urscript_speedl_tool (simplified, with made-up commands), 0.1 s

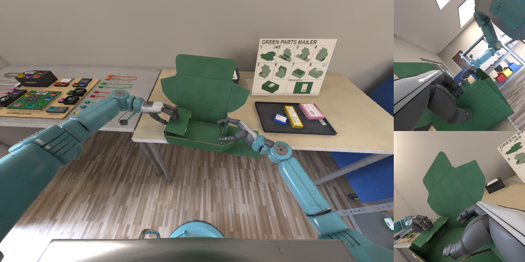R 103 434 342, -98 21 5, 3 -10 99, 67, tips 16 8 126, 21 87 126, 6 93 126. L -113 437 401, 61 79 -5, -79 61 7, 40, tips 16 -20 124, 21 -74 125, 4 -74 124. Base. Head 0 52. Camera 1317, 0 79 62, 100 0 0

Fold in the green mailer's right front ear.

right: speedl(in_tool([0.050, 0.000, -0.022, -0.23, 0.07, 0.09]), a=5)
right: rq_move(78)
right: set_thumb([-0.007, -0.044, -0.010])
right: set_index([0.000, 0.034, 0.000])
right: set_middle([0.000, 0.011, 0.000])
left: speedl(in_tool([0.000, 0.000, 0.000, 0.00, 0.00, 0.00]), a=5)
left: rq_move(155)
left: set_thumb([0.000, 0.000, 0.000])
left: set_index([0.000, 0.000, 0.000])
left: set_middle([0.000, 0.000, 0.000])
set_base([0.000, 0.000, 0.00])
set_head([0.00, 0.00])
